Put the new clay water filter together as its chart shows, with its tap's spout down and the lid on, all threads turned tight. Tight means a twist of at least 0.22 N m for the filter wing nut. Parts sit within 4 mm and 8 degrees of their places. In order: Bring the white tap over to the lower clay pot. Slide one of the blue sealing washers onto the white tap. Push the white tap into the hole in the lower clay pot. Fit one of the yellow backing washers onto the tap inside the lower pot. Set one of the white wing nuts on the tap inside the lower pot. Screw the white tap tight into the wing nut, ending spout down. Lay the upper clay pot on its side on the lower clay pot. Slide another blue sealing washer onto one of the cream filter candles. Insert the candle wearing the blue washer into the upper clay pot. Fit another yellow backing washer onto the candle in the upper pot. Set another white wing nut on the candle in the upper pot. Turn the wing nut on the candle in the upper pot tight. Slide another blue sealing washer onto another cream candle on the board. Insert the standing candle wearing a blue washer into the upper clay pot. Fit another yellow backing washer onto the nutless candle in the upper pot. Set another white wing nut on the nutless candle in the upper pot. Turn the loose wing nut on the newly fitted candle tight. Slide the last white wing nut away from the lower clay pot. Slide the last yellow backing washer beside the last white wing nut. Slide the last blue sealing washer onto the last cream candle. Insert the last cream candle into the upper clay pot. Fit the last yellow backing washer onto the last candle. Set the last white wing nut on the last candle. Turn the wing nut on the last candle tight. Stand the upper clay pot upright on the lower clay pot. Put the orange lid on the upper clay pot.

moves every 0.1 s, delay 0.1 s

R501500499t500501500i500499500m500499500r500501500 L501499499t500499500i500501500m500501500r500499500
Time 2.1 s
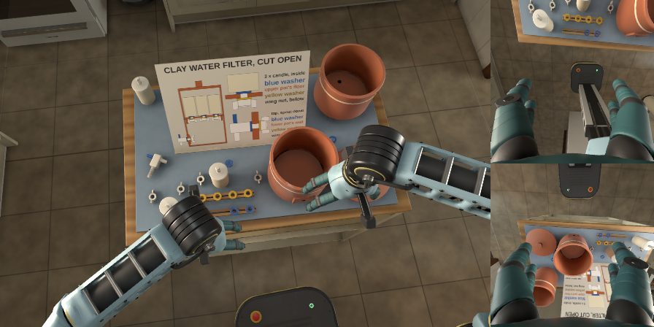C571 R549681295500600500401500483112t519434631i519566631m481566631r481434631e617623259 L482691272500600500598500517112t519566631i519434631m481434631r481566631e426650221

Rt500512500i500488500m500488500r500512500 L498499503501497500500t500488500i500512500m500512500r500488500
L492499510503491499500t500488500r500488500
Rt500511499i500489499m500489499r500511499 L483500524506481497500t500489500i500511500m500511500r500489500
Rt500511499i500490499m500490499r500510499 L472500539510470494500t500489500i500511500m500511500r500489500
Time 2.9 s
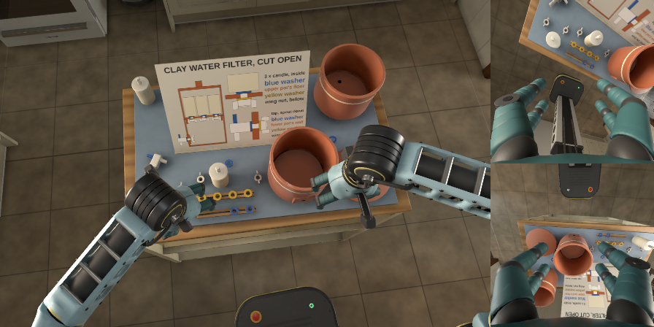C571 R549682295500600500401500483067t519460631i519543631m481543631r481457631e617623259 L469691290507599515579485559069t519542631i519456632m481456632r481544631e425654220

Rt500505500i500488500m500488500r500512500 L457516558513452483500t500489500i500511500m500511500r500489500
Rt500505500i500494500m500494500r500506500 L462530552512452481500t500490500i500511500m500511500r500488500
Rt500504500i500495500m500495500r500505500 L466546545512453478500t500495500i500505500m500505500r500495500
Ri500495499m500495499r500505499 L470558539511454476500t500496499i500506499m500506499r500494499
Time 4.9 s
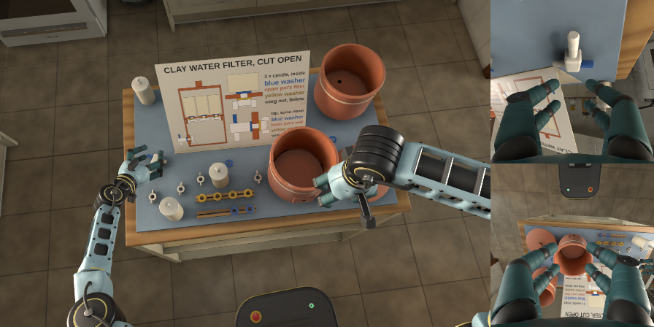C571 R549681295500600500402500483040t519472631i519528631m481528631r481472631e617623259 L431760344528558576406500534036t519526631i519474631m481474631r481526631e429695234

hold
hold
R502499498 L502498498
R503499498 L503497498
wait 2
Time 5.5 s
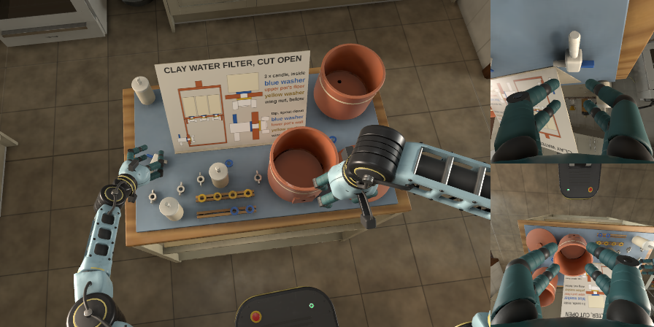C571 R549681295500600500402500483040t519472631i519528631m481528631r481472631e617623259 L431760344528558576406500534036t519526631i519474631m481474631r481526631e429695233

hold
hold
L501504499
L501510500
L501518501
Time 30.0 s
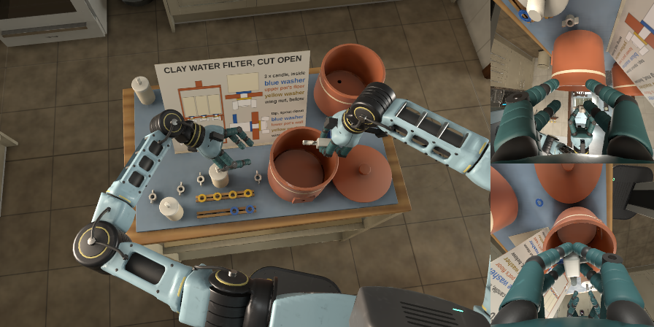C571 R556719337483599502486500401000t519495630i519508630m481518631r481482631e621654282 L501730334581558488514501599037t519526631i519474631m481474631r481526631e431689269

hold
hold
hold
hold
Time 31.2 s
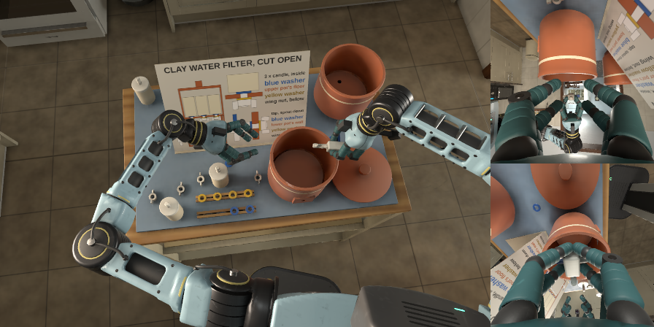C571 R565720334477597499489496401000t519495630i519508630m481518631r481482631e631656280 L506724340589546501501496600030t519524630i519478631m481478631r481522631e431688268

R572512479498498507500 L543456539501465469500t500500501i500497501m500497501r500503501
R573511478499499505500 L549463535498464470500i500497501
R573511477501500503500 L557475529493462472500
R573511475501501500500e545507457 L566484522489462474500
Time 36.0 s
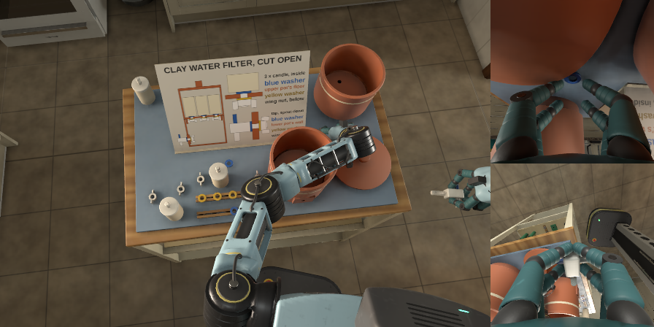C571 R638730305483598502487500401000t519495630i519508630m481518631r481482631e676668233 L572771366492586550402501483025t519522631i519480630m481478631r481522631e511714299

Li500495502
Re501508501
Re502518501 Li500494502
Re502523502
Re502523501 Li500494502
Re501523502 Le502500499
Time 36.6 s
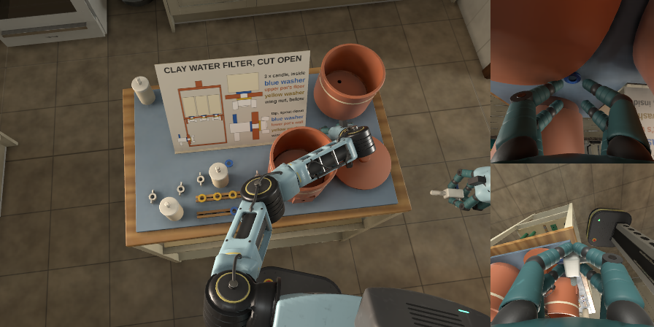C571 R638730305483598502487500401000t519495630i519508630m481518631r481482631e676672233 L572771366492587550402501483026t519522631i519480630m481478631r481522631e511714299

Re500523502 Li500493502e502500499
Re499524502 Le503501499
Re498524503 Li500493502
R499499500e498525502 Li500492502
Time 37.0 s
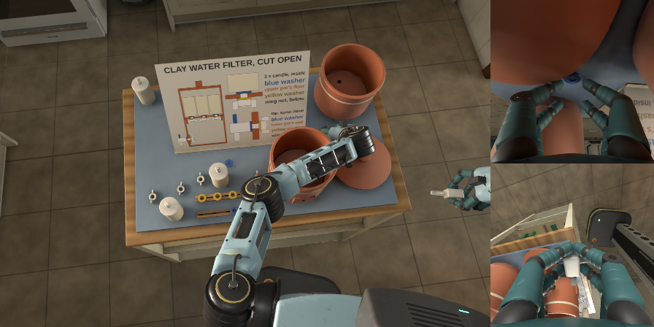C571 R638730305483598502487500401000t519495630i519508630m481518631r481482631e677679233 L571771366492587550402501483026t519522631i519480631m481478631r481522631e511714299

Re496526505
Re496526503
hold
R500500499 Li500492502
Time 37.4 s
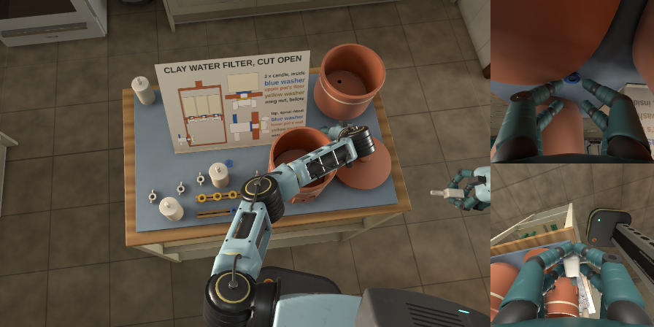C571 R638730305483598502487500401000t519495630i519508630m481518631r481482631e676687234 L571771366492587549402501483027t519522631i519479631m481478631r481522631e511714299

Li500491503
hold
hold
L500500497i500491502
L501494497
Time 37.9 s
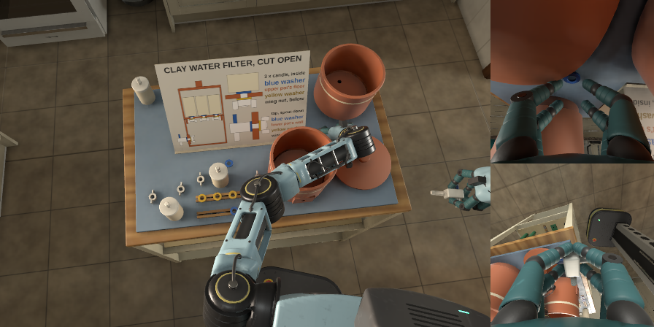C571 R638730305483598502487500401000t519495630i519508630m481518631r481482631e675689234 L571771366492587549402501483027t519522631i519479631m481478631r481522631e511714299

L505484495
L511472491e505489506
L522463483i500496500
L530459477i500503499
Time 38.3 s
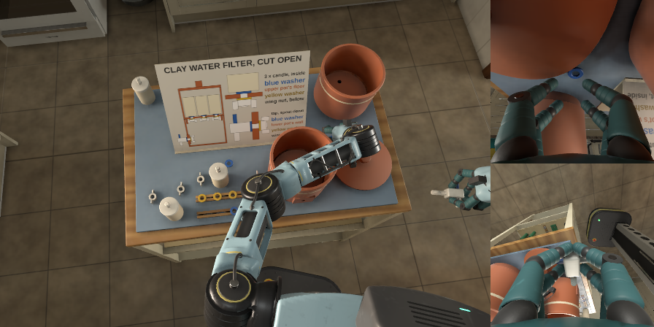C571 R638730305483598502487500401000t519495630i519508630m481518631r481482631e675689234 L574765365492587549401500483035t519522631i519471633m481478631r481522631e511713299

L534456475i500506498
L531452477i500506498
L516448487i500504499
L499443499
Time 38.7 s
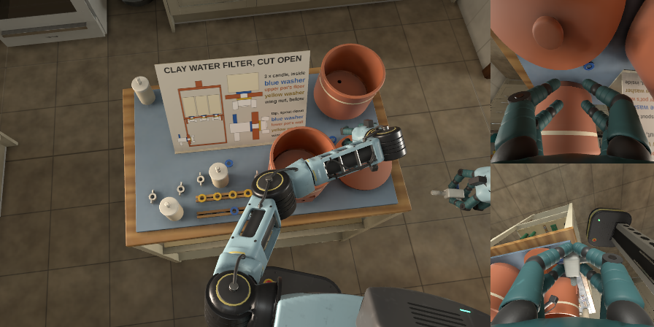C571 R638730305483598502487500401000t519495630i519508630m481518631r481482631e675689234 L584751357492586550401500483030t519522631i519476631m481478631r481522631e517708300

L483439511
L473438518i500501500
L470439520
L471443520
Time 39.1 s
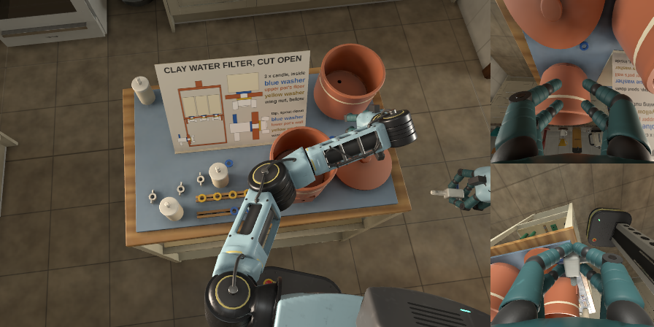C571 R638730305483598502487500401000t519495630i519508630m481518631r481482631e675689234 L580732361492587549401500483028t519522631i519477631m481478631r481522631e516701303

L477454516
L483467511
L489481506
hold
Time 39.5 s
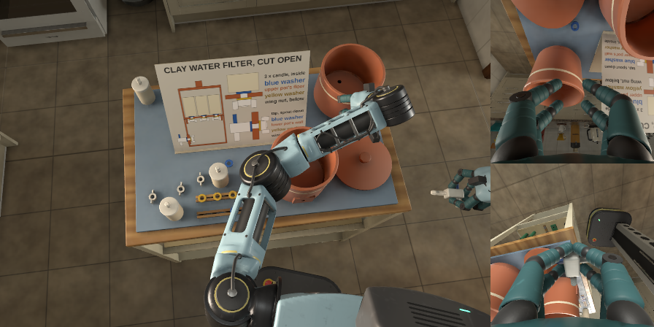C571 R638730305483598502487500401000t519495630i519508630m481518631r481482631e675689234 L573718366492587549401500483028t519522631i519478631m481478631r481522631e512695307

hold
hold
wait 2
B500499500
B501497500
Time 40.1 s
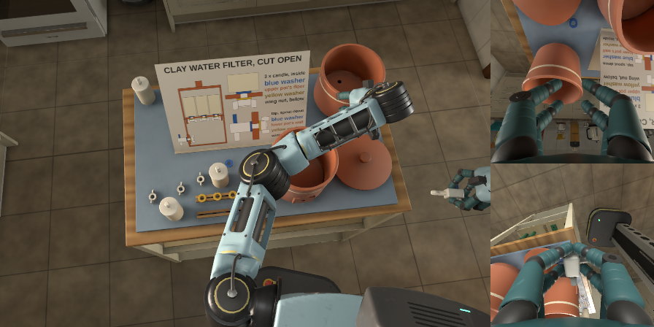C571 R638730305483598502487500401000t519495630i519508630m481518631r481482631e675689234 L572717366491587549401500483028t519522631i519478631m481478631r481522631e511694307

B501496500
B502495501
B502494501
B503493501
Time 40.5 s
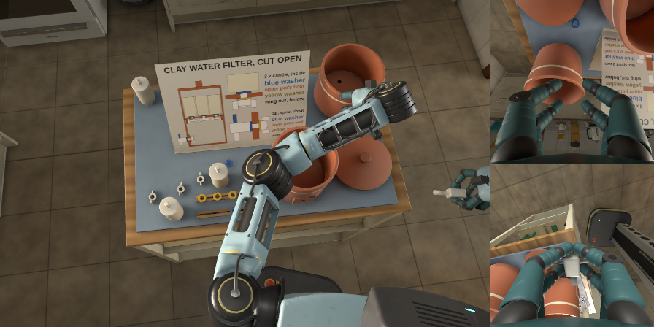C571 R640730306483598502487500401000t519495630i519508630m481518631r481482631e677689234 L574717366491586549401500483028t519522631i519478631m481478631r481522631e513694307

B503492500
B503491500
B503490501
B503490501
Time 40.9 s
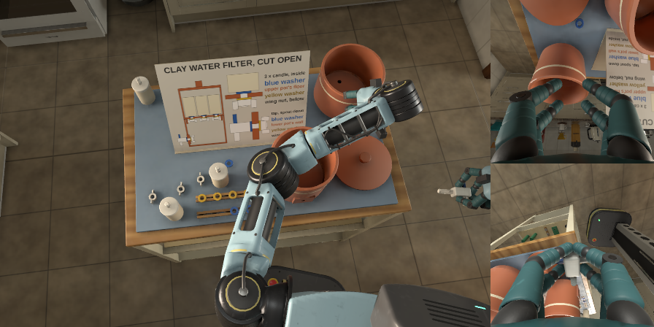C571 R643730306483598502487500401000t519495630i519508630m481518631r481482631e680689235 L577717367491587549401500483028t519522631i519478631m481478631r481522631e516694308

B503490501
B503490501
B504490501
B504490501
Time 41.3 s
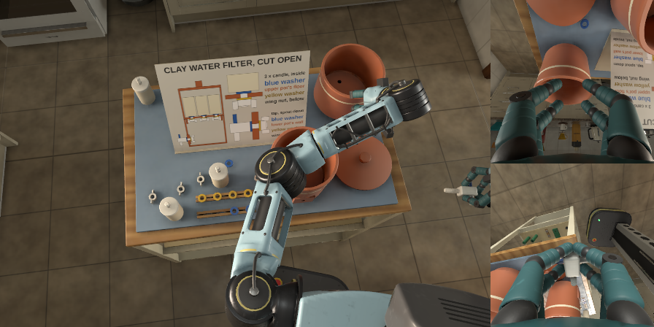C571 R648730307483598502487500401000t519495630i519508630m481518631r481482631e685689236 L581717367491587549402500482028t519522631i519478631m481478631r481522631e520694308

B503490501
B503490501
B503491500
B503493500
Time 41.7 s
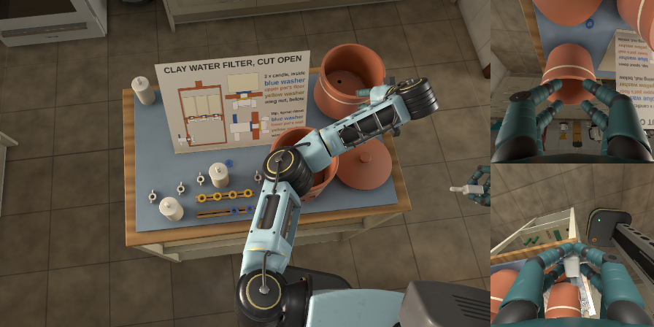C571 R652730308483598502488500401000t519495630i519508630m481518631r481482631e689689237 L585717368491586549402500482028t519522631i519478631m481478631r481522631e524694309

B502494500
B502494501
B501495501
B501497500
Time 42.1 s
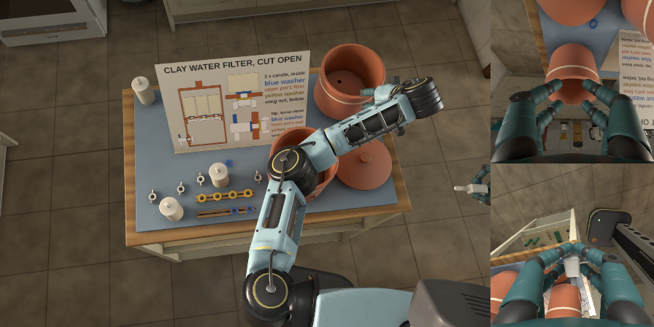C571 R654730308483598502488500401000t519495630i519508630m481518631r481482631e692689237 L588717369491587549402500482028t519522631i519478631m481478631r481522631e527694309

hold
B501498500
B503492501
B505486501
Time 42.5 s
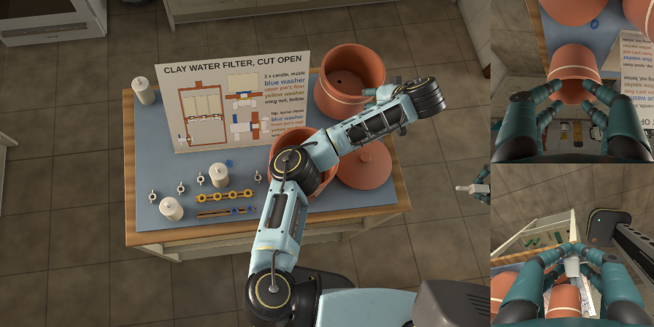C571 R655730308483598502488500401000t519495630i519508630m481518631r481482631e693689237 L589717369491587549402500482028t519522631i519478631m481478631r481522631e528694309

B504487501
hold
hold
hold
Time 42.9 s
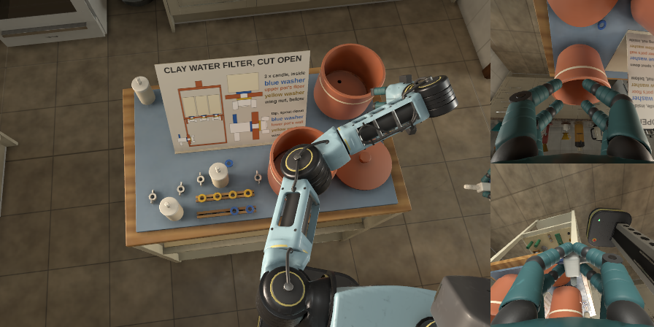C571 R661730309482598502488500401000t519495630i519508630m481518631r481482631e697689238 L595717369490586549402499482028t519522631i519478631m481478631r481522631e533694310

hold
hold
hold
hold
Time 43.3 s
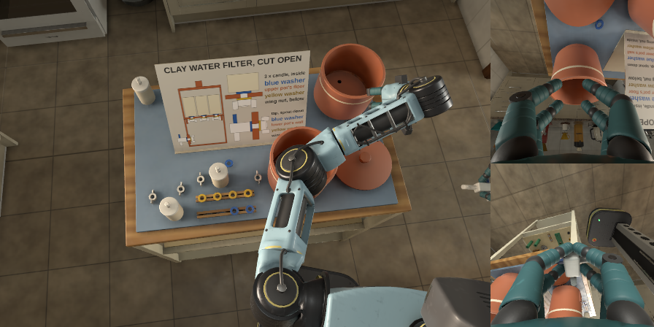C571 R659730309483598502488500401000t519495630i519508630m481518631r481482631e697689238 L592717369491587549402500482028t519522631i519478631m481478631r481522631e532694310

hold
hold
hold
hold
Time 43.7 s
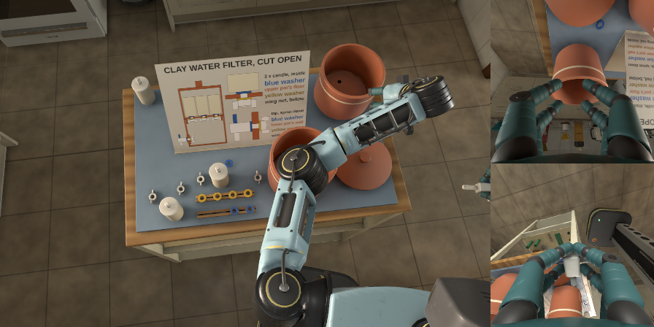C571 R659730309483598502488500401000t519495630i519508630m481518631r481482631e697689238 L593717369491587549402500482028t519522631i519478631m481478631r481522631e532694310

hold
hold
L494504495500497500500
L489511490500494500500
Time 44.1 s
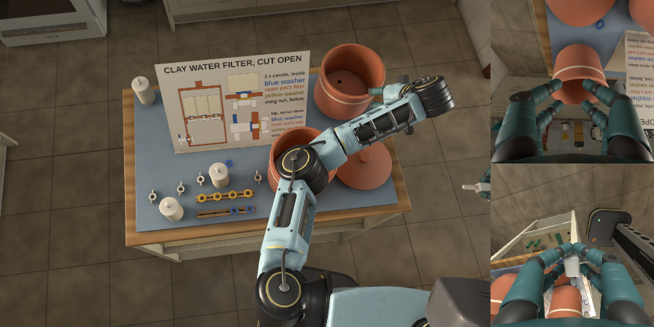C571 R659730309483598502488500401000t519495630i519508630m481518631r481482631e697689238 L593717369491586549402500482028t519522631i519478631m481478631r481522631e532694310

L480524483499489499500
L474536479498484499500
L469549482498479499500
L468558489499476500500
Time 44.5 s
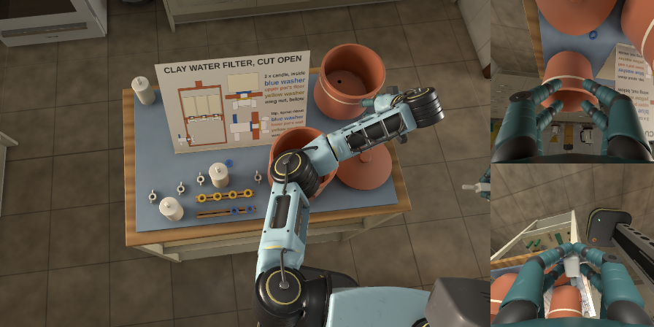C571 R659730309483598502488500401000t519495630i519508630m481518631r481482631e697689238 L587725364486587547405501470028t519522631i519478631m481478631r481522631e529699309

L469565497499475500500
L470568503500475501500
L472567505500476501500
L473562506501477501500
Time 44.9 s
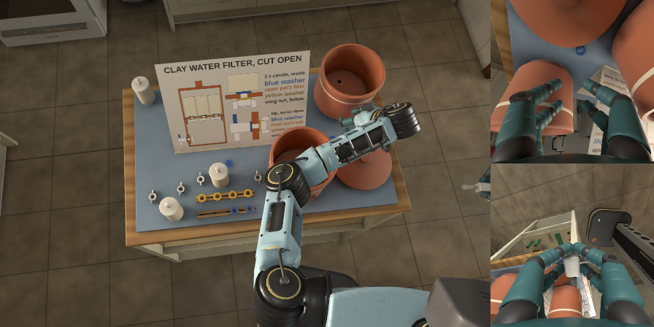C571 R659730309483598502488500401000t519495630i519508630m481518631r481482631e697689238 L577745363473587540416500445028t519522631i519478631m481478631r481522631e525709305

L478549505501482501500
L484535503502487501500
L491520501501493500500
L495509500
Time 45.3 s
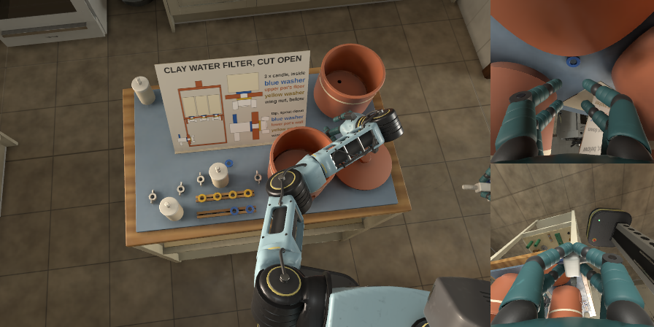C571 R659730309483598502488500401000t519495630i519508630m481518631r481482631e697689238 L570761365464587535429499429028t519522631i519478631m481478631r481522631e527714302

hold
hold
hold
hold
L499504499
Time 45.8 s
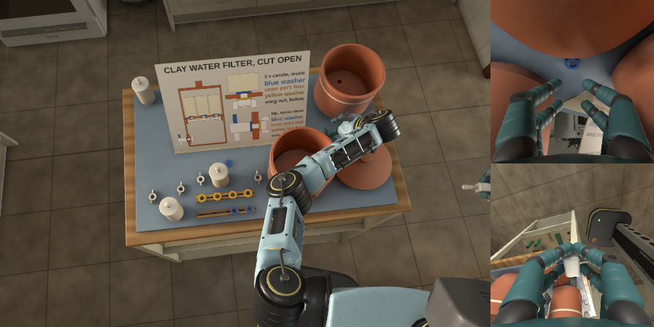C571 R659730309483598502488500401000t519495630i519508630m481518631r481482631e697689238 L570763365464587535430500428028t519522631i519478631m481478631r481522631e527714302

L499509499
L499517498
L499522498
L499522498
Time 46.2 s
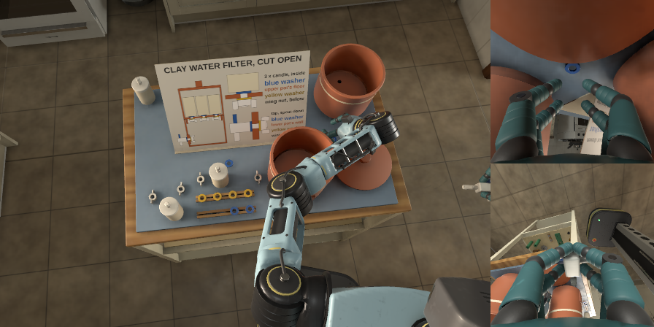C571 R659730309483598502488500401000t519495630i519508630m481518631r481482631e697689238 L570766365464587534430500428028t519522631i519478631m481478631r481522631e527715301

L500517498
L500510498
hold
L499502499
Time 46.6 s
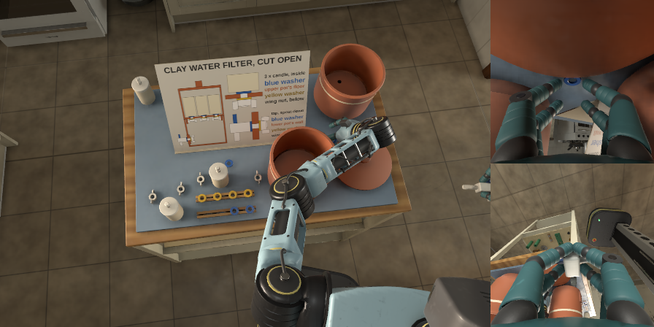C571 R659730309483598502488500401000t519495630i519508630m481518631r481482631e697689238 L570771365464587535430500428028t519522631i519478631m481478631r481522631e529716300

hold
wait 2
Lt500495500i500505500m500505500r500495500
hold
Lt500495500m500505500r500495500
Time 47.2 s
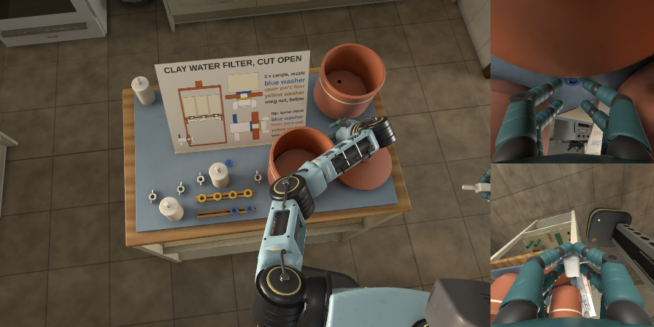C571 R659730309483598502488500401000t519495630i519508630m481518631r481482631e697689238 L570771365464587535430500428027t518522631i519478631m481479631r481521631e529716300

Lt500495500i500505500m500505500r500495500
L498502498500500500500t500495500i500505500m500505500r500495500
Lt500495500i500505500m500505500r500495500
Lt500495500i500506500m500505500r500495500
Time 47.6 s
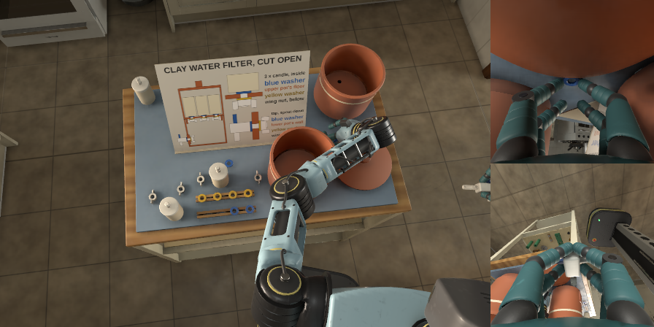C571 R659730309483598502488500401000t519495630i519508630m481518631r481482631e697689238 L570771365465587535430500428018t518515631i519480631m481485631r481515631e529717300

Lt500495500m500505500r500495500
Lt500494500i500502499m500505500r500495500
Lt500494500m500505500r500495500
Lt500494500m500505500r500495500
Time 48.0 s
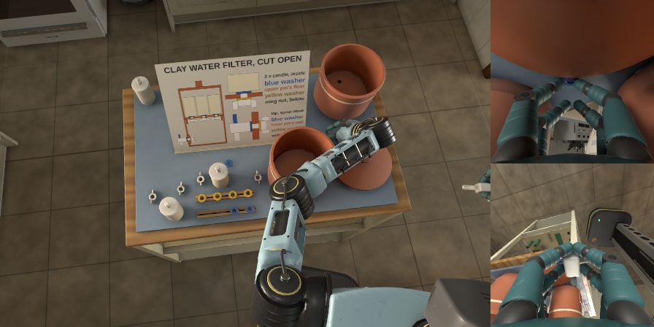C571 R659730309483598502488500401000t519495630i519508630m481518631r481482631e697689238 L571771365465587535430501428013t518510632i519481632m481491631r481509631e528717300

Lt501495498i500512497m500507497r500493497
L498502500t501490495i500520494m500515493r500485493
Lt501487493i500525491m500520489r500480489
R496501502501501501500 Li500524490
R490503506501502504500 L497501499
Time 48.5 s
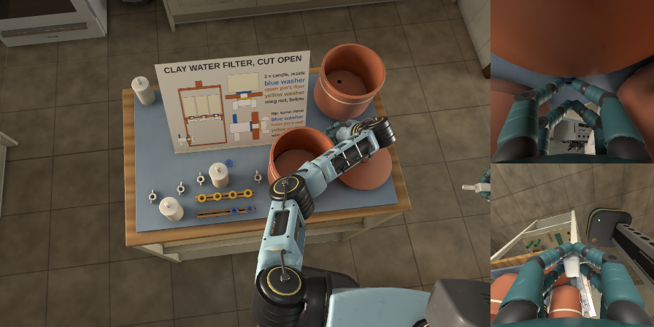C571 R659730309483598502488500401000t519495630i519508630m481518631r481482631e697689238 L570771365465587535430501428008t518507631i519483631m481495631r481505631e528717300

R479507513503505510500 L498496499
R467512522505508517500 L499489498
R456516530506511523500 L504475496499498497500
R448520535507512528500 L511460491498496493500t500490495i500518493m500513493r500487493e497489508
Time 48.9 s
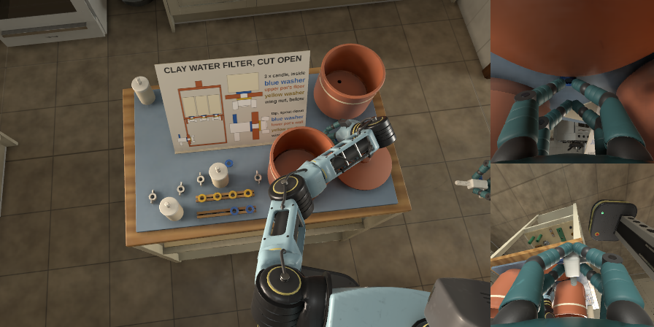C571 R654732313475597505484501401000t519495630i519508630m481518631r481482631e696691240 L570770365465587535430500428008t519506631i519483632m481495631r481505631e528717300

R446521537507513530500 L519446486495493487500t500491496i500516495m500511495r500489495
R447521537506512530500 L526437482492490481500t500490495i500518493m500513493r500487493
R454518532505511526500 L531432479488486475500t500493496i500514494m500515492r500485492
R464514524504508520500 L534431477484482470500t500492496i500514494m500517491r500483491
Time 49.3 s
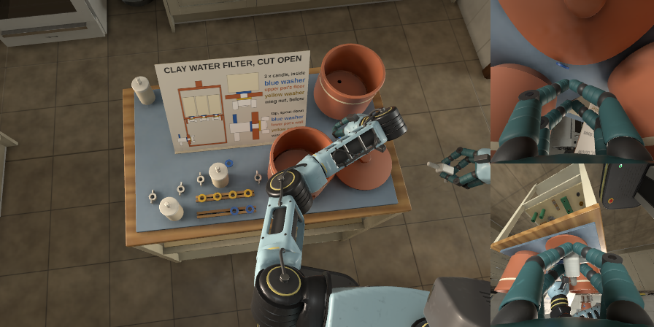C571 R637738325448584516471500404000t519495630i519508630m481518631r481482631e693699244 L576756361473592530435505424000t518502629i519490630m481494631r481506631e527713302

R476508515503506513500 L536435475479479467500t500491496i500516493m500519490r500481490
R487504507 L539442471474477465500e516485504
L541456467471478466500e508488504
L542474463470479468500t500491495i500516492m500519489e501496502
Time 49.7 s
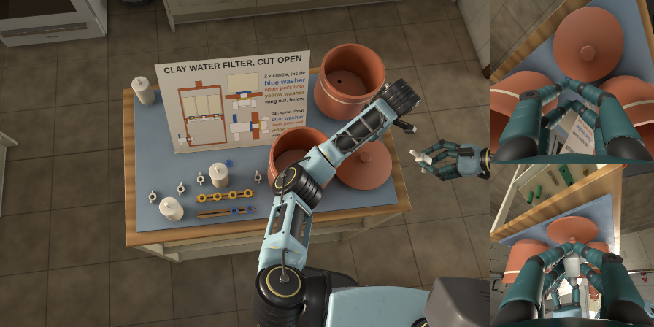C571 R628742332435573522464497407000t519495630i519508630m481518631r481482631e689705247 L588736353503600507455508411000t518502629i519491630m481495631r481505631e532709304

L537490465473483474500t500494496i500512494m500515492r500485492e496502500
L529501471479488481500t500501500i500502499m500505498r500495498e496507497
L519506480486493488500i500500499m500504498r500496498e498507497
Lt500501500m500504498r500496498
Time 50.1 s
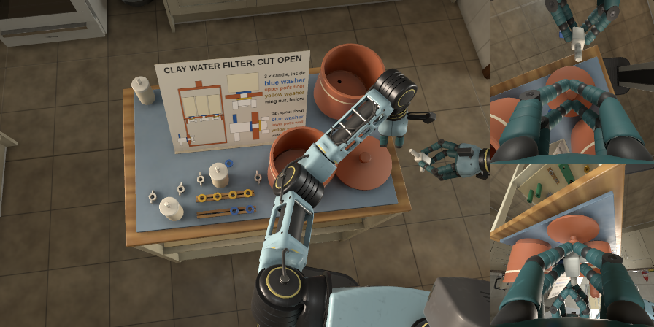C571 R628742332435572523464497407000t519495630i519508630m481518631r481482631e689705247 L601730342533593483474491404000t518503629i519491630m481494631r481506631e531709304

Lm500504498r500496498
Lt500498499i500505498m500507496r500493496
Lt500493496i500512495m500514492r500486492
Lt500490495i500516493m500518490r500482490
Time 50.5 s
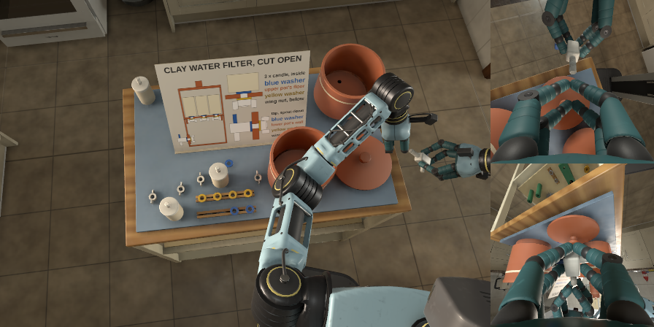C571 R628742332435572523464497407000t519495630i519508630m481518631r481482631e689705247 L604731340538590478476486404000t518504630i519490629m481494631r481506631e531710303

R499498499 L499499498t500496499i500506498m500509496r500491496
R499494499e499495502 L499494498t500501501i500499501m500502499r500498499e501493501
R499486499e499487502 L499486499i500499500e501485501
R499477499e499478502 L499477499e501476501
R498471499e499473502 L498472499t500498499i500504498m500505497r500495497e501471501
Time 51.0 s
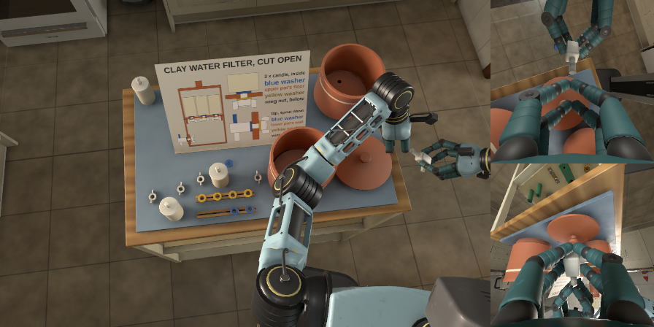C571 R628741332435572523464497407000t519495630i519508630m481518631r481482631e689704247 L604730340538590477476486404000t518504630i519490630m481494631r481507631e531709303

R498472499e499472502 L498472499t500493496i500511495m500512493r500488493e501471500
R499478499e499479502 L498478499t500490495i500516493m500516490r500484490e501477500
Re499488501 Lt500496498i500506498m500507496r500493496
Lt500501500i500499500m500501499r500500499
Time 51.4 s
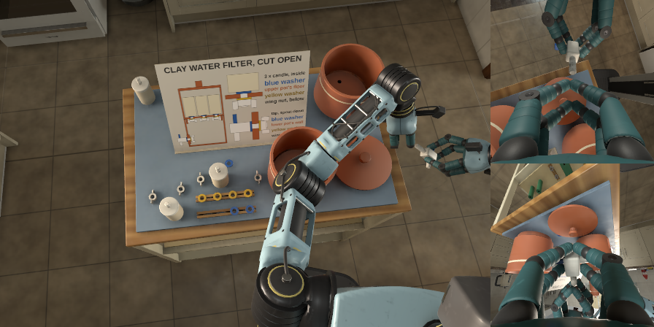C571 R627732332435572523464497407000t519495630i519508630m481518631r481482631e689695247 L604721340538590478476486404000t518503629i519491629m481495629r481505629e531701303

Li500499500m500500499
hold
Lt500499500i500502499m500503499r500497499
Lt500503502i500497502m500494502r500506502
Lt500501502i500500502m500496502r500504502
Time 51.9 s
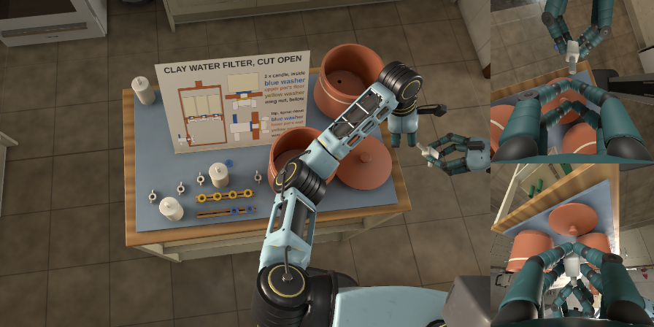C571 R628731332435572523464497407000t519495630i519508630m481518631r481482631e689694247 L604720340538590477476486404000t518504629i519490629m481493629r481507629e531699303

Lm500498501r500502501
Lt500499500i500503500 B499502500
Li500505500m500502500r500498500 B499504500
Lm500502500r500498500 B499505500
